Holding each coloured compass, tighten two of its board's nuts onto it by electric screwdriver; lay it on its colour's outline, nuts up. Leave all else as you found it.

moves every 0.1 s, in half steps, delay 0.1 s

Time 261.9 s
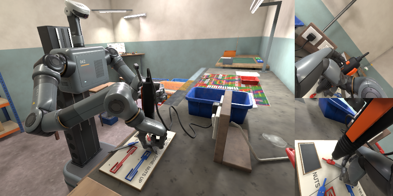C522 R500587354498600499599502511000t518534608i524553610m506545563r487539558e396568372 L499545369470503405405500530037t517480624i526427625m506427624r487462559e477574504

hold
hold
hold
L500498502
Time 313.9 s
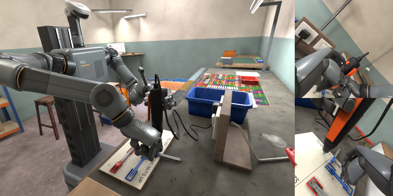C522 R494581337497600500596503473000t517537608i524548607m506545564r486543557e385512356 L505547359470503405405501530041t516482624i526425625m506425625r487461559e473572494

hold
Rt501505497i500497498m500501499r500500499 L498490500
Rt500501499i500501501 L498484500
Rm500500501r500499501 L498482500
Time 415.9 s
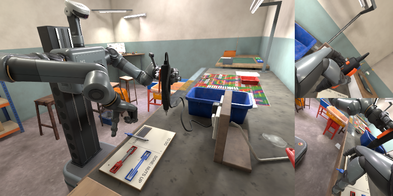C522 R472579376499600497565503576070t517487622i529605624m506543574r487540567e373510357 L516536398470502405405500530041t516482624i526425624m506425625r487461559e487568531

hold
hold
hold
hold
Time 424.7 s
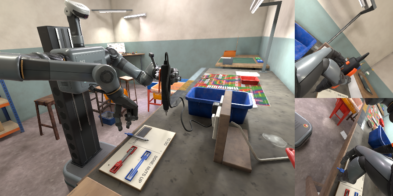C522 R472579378497592460562533571015t517523624i525566625m506543574r487540567e376510356 L516536398470502405405500530041t516482624i526425624m506425625r487461559e487568531

R499502508480498500500t500502499i500494499
R497500508480498500500t500501500i500499500
R497502508478498502500
R499504508480498502500t500506499i500496499m500500499r500501499
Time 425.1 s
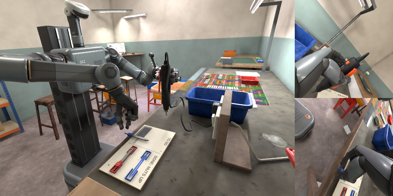C522 R472580379497584446561544566011t517526624i525563625m506543574r487540567e379512356 L516536398470502405405500530041t516482624i526425624m506425625r487461559e487568531

R499504508480498500500t499502500i500501500m500500501r500501500
R497506508480498500500t500502500i500499500
R497508508478500502500t500505499i499495499m500500499r500500499
R499508508478498502500t500501500i500499500m500501500r500500501
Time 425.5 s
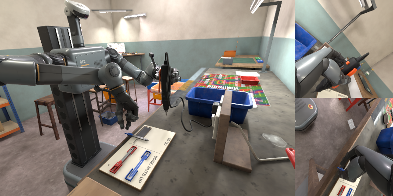C522 R472581380497575434560554559005t517530623i525560624m506543575r487541566e384514355 L516536398470502405405500530041t516482624i526425624m506425625r487461559e487568531

R499508508480498500500i500503501
R497510506480498500500m500500501r500500501
R497510506482498502500
R497508506486498503500i500501500
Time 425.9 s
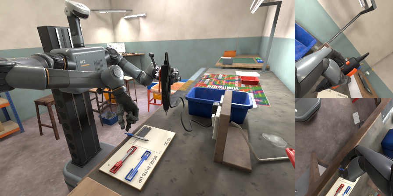C522 R472583381498564423558563551007t517530623i525563625m506544575r487541567e389518355 L516536398470502405405500530041t516482624i526425624m506425625r487461559e487568531

R500504504490500501500
R500504504492500499500
hold
hold
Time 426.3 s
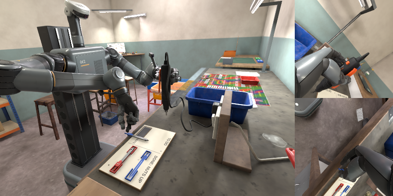C522 R472583382498560420558566547007t517530623i525563625m506544575r487541567e392519356 L516536398470502405405500530041t516482624i526425624m506425625r487461559e487568531

R498498500
hold
hold
hold
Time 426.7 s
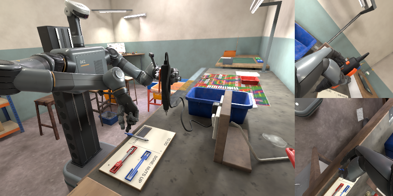C522 R472583382498560420558566547007t517530623i525563625m506544575r487541567e392519356 L516536398470502405405500530041t516482624i526425624m506425625r487461559e487568531

hold
hold
hold
hold
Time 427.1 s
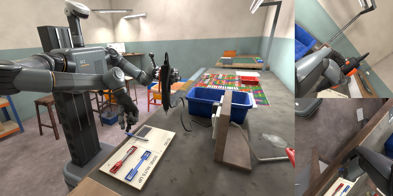C522 R472583382498560420558566547007t517530623i525563625m506544575r487541567e392519356 L516536398470502405405500530041t516482624i526425624m506425625r487461559e487568531

hold
hold
hold
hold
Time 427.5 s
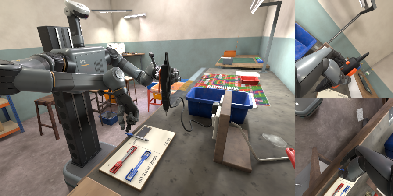C522 R472583382498560420558566547007t517530623i525563625m506544575r487541567e392519356 L516536398470502405405500530041t516482624i526425624m506425625r487461559e487568531

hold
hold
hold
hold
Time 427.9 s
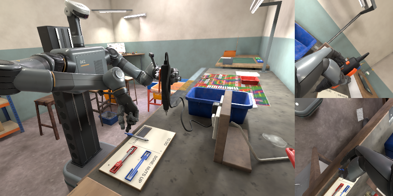C522 R472583382498560420558566547007t517530623i525563625m506544575r487541567e392519356 L516536398470502405405500530041t516482624i526425624m506425625r487461559e487568531

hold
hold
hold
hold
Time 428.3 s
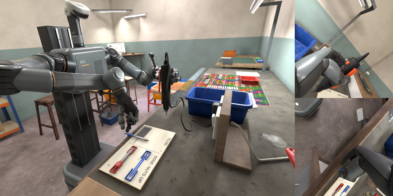C522 R472583382498560420558566547007t517530623i525563625m506544575r487541567e392519356 L516536398470502405405500530041t516482624i526425624m506425625r487461559e487568531

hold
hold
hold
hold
